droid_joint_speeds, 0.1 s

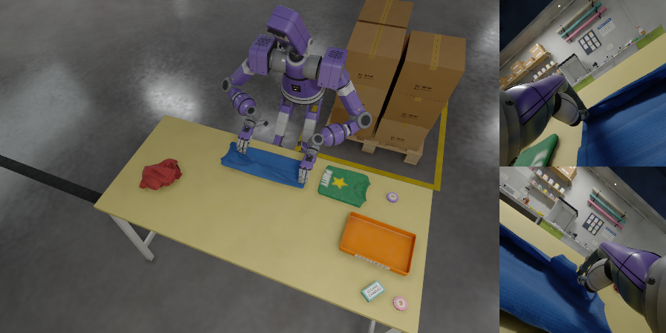R joints 26 44 -40 130 -33 -57 70, 466 -156 53, 58 0 -82, 82 1 58, 0, tips 17 46 121, 22 58 126, 5 53 124, -12 51 122. L joints 31 42 -35 117 -27 -48 69, 528 189 35, 58 0 -82, -82 -1 -58, 0, tips 18 -45 122, 16 -58 126, 3 -54 125, -12 -50 122. Torso joints 422. Base. Camera 1470 370 1432, -53 -27 -80, -38 92 -5

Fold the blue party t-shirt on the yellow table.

[-0.16, 0.04, -0.11, -0.13, -0.49, 0.14, 0.42, 1.00, 0.000, 0.000, 0.000, 0.000, 0.000, 0.000, 0.000, 0.000, 0.000, 0.000, 0.000, 0.000, -0.14, -0.09, 0.04, -0.04, -0.30, 0.07, 0.13, 1.00, 0.000, 0.000, 0.000, 0.000, 0.000, 0.000, 0.000, 0.000, 0.000, 0.000, 0.000, 0.000, 0.003, 0.000, 0.000, 0.00]
